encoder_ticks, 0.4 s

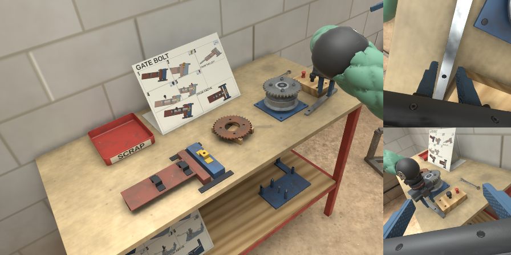R joints 22 50 39 122 -82 88 -5, 565 -549 292, 74 62 -27, 62 -78 -8, 110. L joints 120 -2 -115 92 -58 67 158, 665 -269 47, 0 0 -100, 98 -20 0, 30. Torso joints 483. Base. Camera 423 875 767, 52 -59 -62, -81 -58 -12
2302,2618,2491,3438,1116,3053,1990,110,3417,2026,739,3090,1393,2805,3851,30,483,0,0,2048

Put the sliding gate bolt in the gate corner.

2302,2618,2491,3438,1116,3053,1990,110,3402,2017,722,3093,1373,2782,3855,30,483,0,0,2048
